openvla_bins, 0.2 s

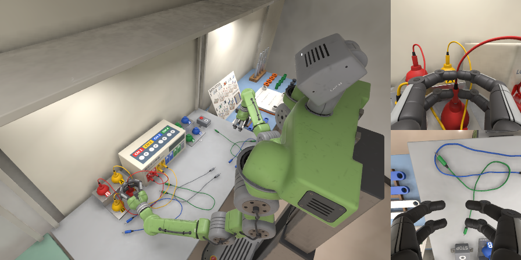R 296 -17 1320, -3 73 68, -60 53 -60, 33, tips 19 -25 131, 18 24 130, -18 24 130, -18 -24 130. L -341 270 1000, -63 -55 55, 78 -41 47, 0, tips 19 8 130, 18 -5 130, -18 -10 129, -18 11 128. Base. Camera 977, 3 -73 -68

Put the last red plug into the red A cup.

129 128 128 128 128 128 66 128 128 128 128 128 128 128 128 128 128 128 128 128 134 135 128 128 128 0 128 128 128 128 128 128 128 128 128 128 128 128 128 128 128
